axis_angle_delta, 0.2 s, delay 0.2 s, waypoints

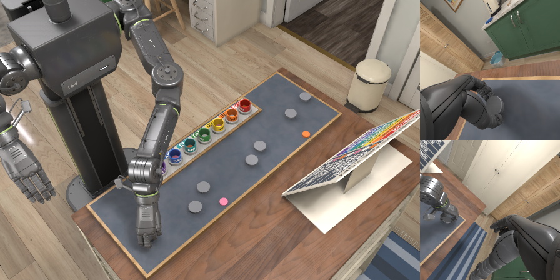R 472 -319 310, 0 0 -100, 100 0 0, 81, tips 13 -10 103, 18 89 104, 3 90 105, -11 90 102, -24 88 86. L 613 -170 36, 0 0 -100, -75 66 0, 34, tips 13 -15 105, 20 -62 105, 5 -61 105, -8 -33 54, -18 -33 49. Camera 1142 -370 1106, -48 40 -78, 67 74 -3

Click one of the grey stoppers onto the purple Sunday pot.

right position: 0.0 0.0 0.0
left position: -5.0 5.4 2.4; rotation: -0.10 -0.37 0.92 0.2; gripper: 1.9; thumb: 0.1 -1.9 -0.4; index: -0.1 1.0 -0.2; middle: 0.0 0.8 -0.3; ring: 0.0 0.0 -0.3; little: 0.1 0.0 -0.3
